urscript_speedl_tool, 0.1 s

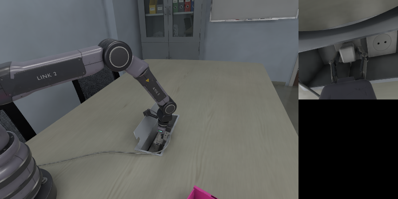R 6 532 603, -18 98 6, 34 1 94, 51. Camera 1237, -3 46 89, 100 7 0

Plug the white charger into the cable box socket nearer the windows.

speedl(in_tool([0.004, -0.001, -0.045, 0.00, 0.00, 0.00]), a=5)
rq_move(99)
